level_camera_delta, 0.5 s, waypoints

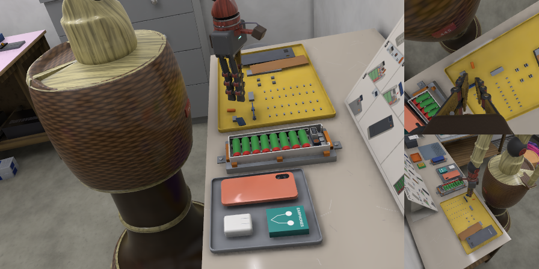R 4 477 834, 0 100 -1, 49 0 87, 17. Camera 1314, -11 58 81, 98 19 0

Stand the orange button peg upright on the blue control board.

R486527516501474500500
